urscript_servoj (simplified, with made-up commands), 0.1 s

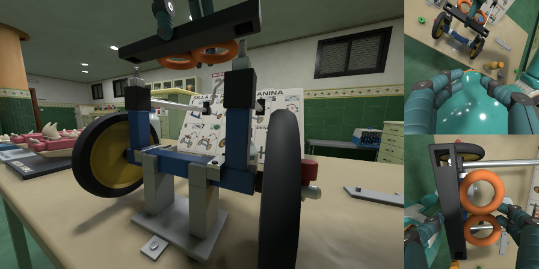R joints 126 45 -73 89 -62 101 -70, 418 -24 1177, 0 0 -100, 82 -57 0, 83, tips 0 -52 145, 12 48 147, -12 48 146. L joints 134 65 -29 121 -45 101 13, 182 81 1334, 33 -39 -86, -22 -92 33, 26, tips 0 22 145, 12 -21 146, -12 -21 146. Torso joints 467. Base. Head -8 9. Camera 199 -12 1076, 98 -14 -15, -14 -99 0
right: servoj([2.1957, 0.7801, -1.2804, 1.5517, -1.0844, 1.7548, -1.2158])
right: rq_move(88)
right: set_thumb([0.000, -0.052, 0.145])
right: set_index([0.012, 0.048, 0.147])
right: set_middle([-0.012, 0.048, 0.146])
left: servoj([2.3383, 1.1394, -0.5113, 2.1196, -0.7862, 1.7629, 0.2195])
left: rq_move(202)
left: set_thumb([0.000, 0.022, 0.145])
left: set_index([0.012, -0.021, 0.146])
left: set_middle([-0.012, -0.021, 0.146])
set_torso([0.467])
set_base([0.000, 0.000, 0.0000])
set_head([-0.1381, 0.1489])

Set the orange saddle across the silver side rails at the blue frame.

right: servoj([2.1810, 0.7946, -1.2789, 1.5676, -1.0916, 1.7338, -1.2022])
right: rq_move(118)
right: set_thumb([0.000, -0.018, 0.140])
right: set_index([0.012, 0.021, 0.144])
right: set_middle([-0.012, 0.021, 0.143])
left: rq_move(201)
left: set_thumb([0.000, 0.023, 0.145])
